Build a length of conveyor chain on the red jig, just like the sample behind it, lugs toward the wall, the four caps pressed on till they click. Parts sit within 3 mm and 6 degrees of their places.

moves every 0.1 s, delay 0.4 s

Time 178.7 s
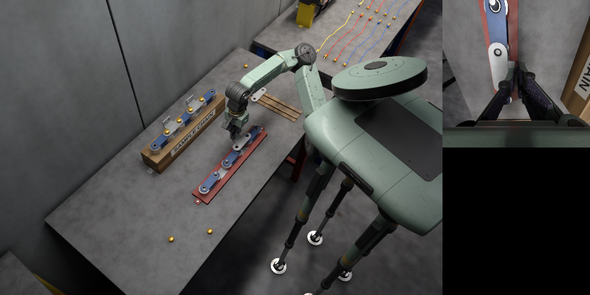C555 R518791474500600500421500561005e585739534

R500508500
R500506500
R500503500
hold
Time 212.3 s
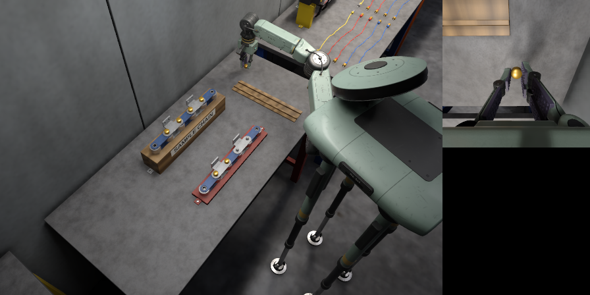C555 R534799589500600501420499560019e610753539

R498492443
R498492443
R498492443
R498491443
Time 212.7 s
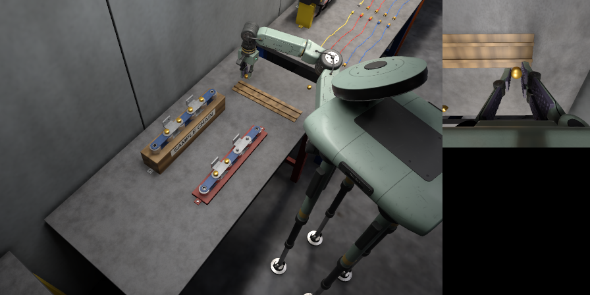C555 R534795565500600501420499560019e619749537

R498491444
R498491442
R498492443
R498492444
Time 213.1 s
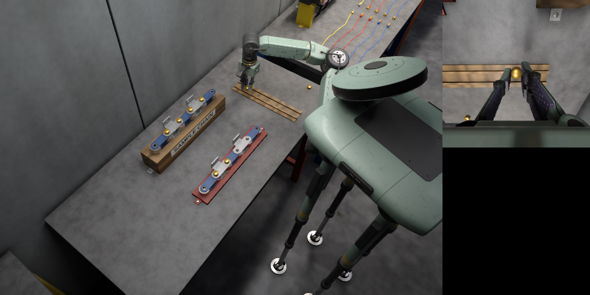C555 R533792542500600501420499560019e622745535

R498492444
R498492442
R498492442e475497503
R498494443e470500504
